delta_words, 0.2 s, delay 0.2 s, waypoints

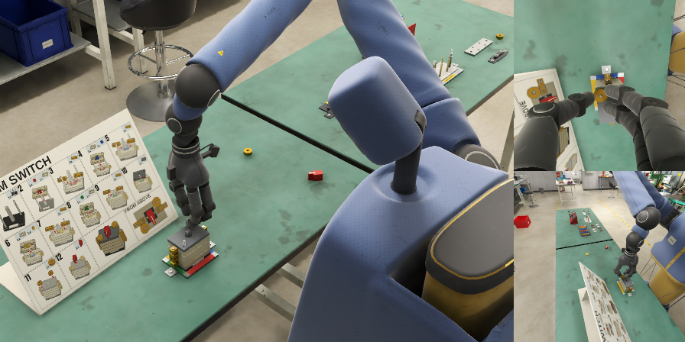R -153 1123 1278, 0 100 0, 61 0 -79, 13, tips 0 -19 177, 15 17 178, -15 17 178. Base. Camera 1236, 0 62 79, 100 0 0

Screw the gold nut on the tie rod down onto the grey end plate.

R left 1 near 1 ccw 46 close 1t500500500i500500500m500500500 B500500500
